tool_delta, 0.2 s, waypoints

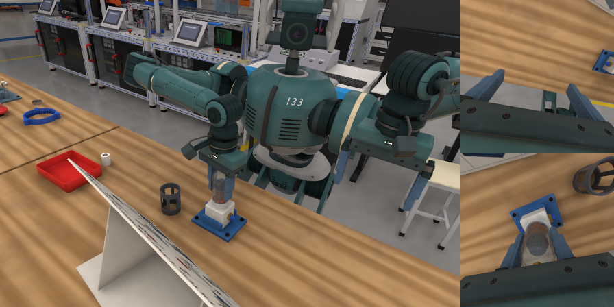R 2 450 568, 0 100 0, -72 0 69, 44. L 277 317 422, 0 100 0, -83 0 56, 110. Base. Camera 560, 3 52 85, 100 -6 0

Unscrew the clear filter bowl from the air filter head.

R496501499501501445490 L499500499500500500500 B500500500
